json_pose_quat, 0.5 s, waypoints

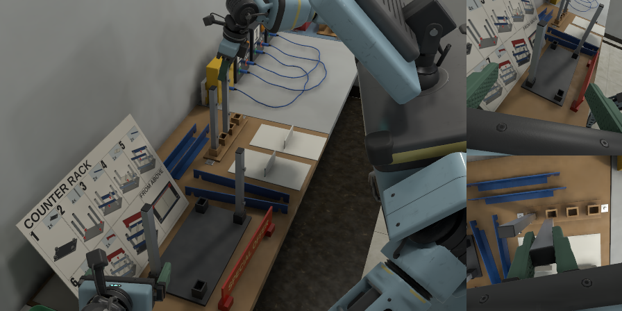R 491 -446 261, 26 -4 -97, -15 -99 0, 22. L 551 266 264, 5 -91 -40, -100 -5 -1, 110. Base. Camera 294 826 986, 10 -78 -62, -99 -13 -1
{"right": {"position": [0.491, -0.446, 0.261], "rotation": [0.008, 0.989, -0.073, 0.131], "gripper": 0.022}, "left": {"position": [0.551, 0.266, 0.264], "rotation": [0.374, 0.606, -0.579, 0.398], "gripper": 0.110}, "base": [0.000, 0.000, 0.000]}

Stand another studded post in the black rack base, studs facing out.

{"right": {"position": [0.445, -0.386, 0.267], "rotation": [-0.027, 0.969, 0.212, 0.126], "gripper": 0.000}}
